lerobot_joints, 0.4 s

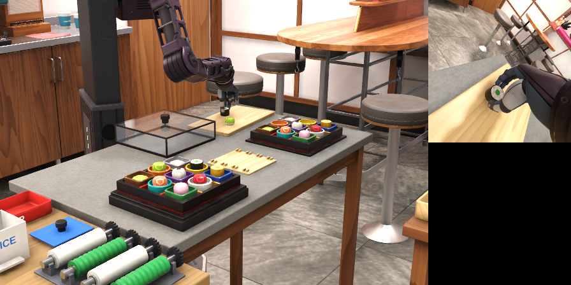R joints -4 38 -38 113 33 -49 -11, 321 -85 39, 0 0 -100, 61 79 0, 36, tips 13 15 104, 20 63 105, 5 64 105, -8 34 56, -18 33 50. Torso joints 831. Base. Camera -461 -1998 607, 34 88 -32, 93 -36 -1
{"j1.pos": -3.7, "j2.pos": 37.6, "j3.pos": -38.1, "j4.pos": 112.9, "j5.pos": 32.7, "j6.pos": -48.7, "j7.pos": -11.1, "grip.pos": 45, "thumb_x.pos": 12.7, "thumb_y.pos": 15.0, "thumb_z.pos": 104.5, "index_x.pos": 19.9, "index_y.pos": 63.4, "index_z.pos": 105.1, "middle_x.pos": 5.3, "middle_y.pos": 64.0, "middle_z.pos": 105.3, "ring_x.pos": -8.1, "ring_y.pos": 33.8, "ring_z.pos": 55.7, "little_x.pos": -18.2, "little_y.pos": 32.6, "little_z.pos": 50.0, "t1.pos": 830.9, "forward.pos": 0.0, "left.pos": 0.0, "turn_left.pos": 0.0}

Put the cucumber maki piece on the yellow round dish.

{"j1.pos": -3.7, "j2.pos": 37.6, "j3.pos": -38.1, "j4.pos": 112.9, "j5.pos": 32.7, "j6.pos": -48.7, "j7.pos": -11.1, "grip.pos": 18, "thumb_x.pos": 12.7, "thumb_y.pos": 19.0, "thumb_z.pos": 104.5, "index_x.pos": 19.9, "index_y.pos": 58.0, "index_z.pos": 105.0, "middle_x.pos": 5.3, "middle_y.pos": 57.3, "middle_z.pos": 105.3, "ring_x.pos": -8.1, "ring_y.pos": 33.8, "ring_z.pos": 55.0, "little_x.pos": -18.0, "little_y.pos": 33.1, "little_z.pos": 49.6, "t1.pos": 830.9, "forward.pos": 0.0, "left.pos": 0.1, "turn_left.pos": 0.0}
